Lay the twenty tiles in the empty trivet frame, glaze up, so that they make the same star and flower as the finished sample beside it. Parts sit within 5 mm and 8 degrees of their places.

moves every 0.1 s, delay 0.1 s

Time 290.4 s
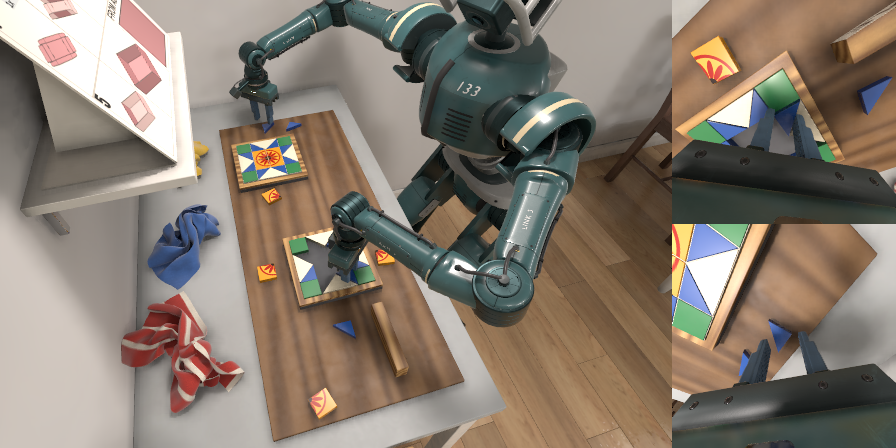C550 R440705527501600499411501545040e502634567 L506705384501600501451501413027e562643334

L501500500500500500505
hold
hold
L500497500
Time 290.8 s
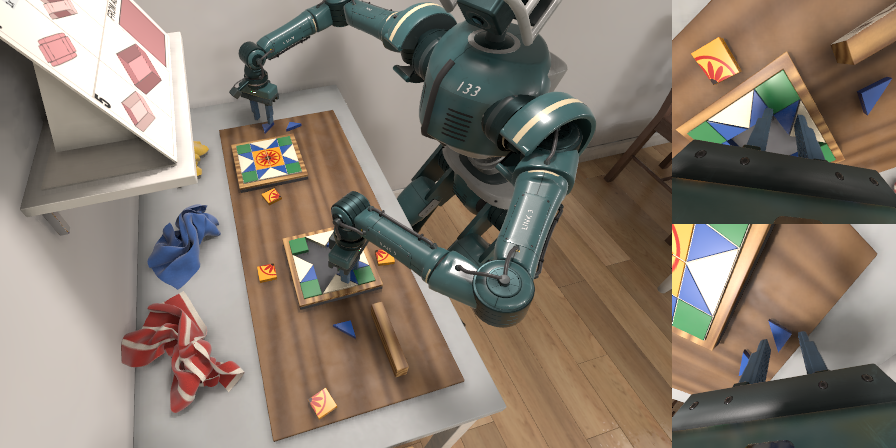C550 R440705527501600499411501545040e502634567 L506705384501600501451501413032e562643334

L500490500
L499488491500500500509
L498494474
L497499460500501500500
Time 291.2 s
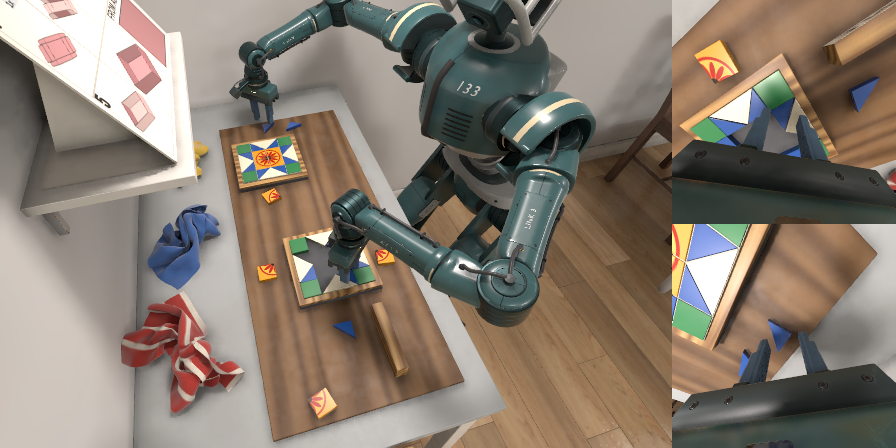C550 R439705527501600499411501545040e502634567 L506702379501600501451501413041e565641332

L497500454
L497501455500501500500
L497503458
L498505467500501500500
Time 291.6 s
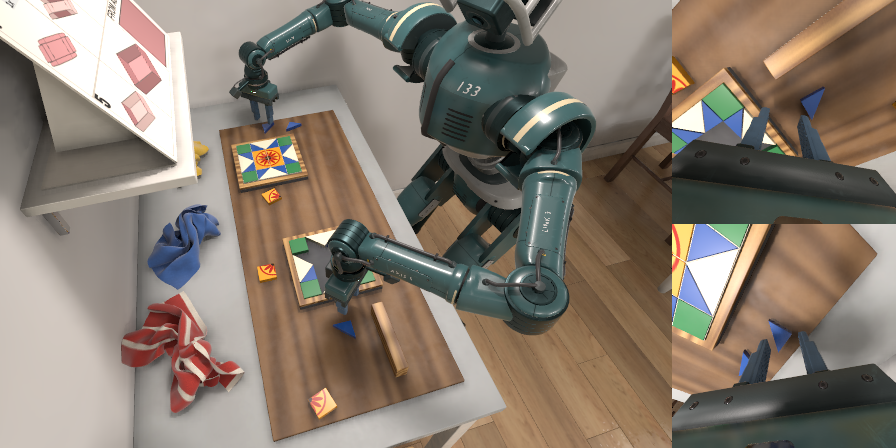C550 R440705527501600499411501545040e502634567 L504703359501600501450501413041e573640329

L499507480
L500507491
L500504497499500500500
hold
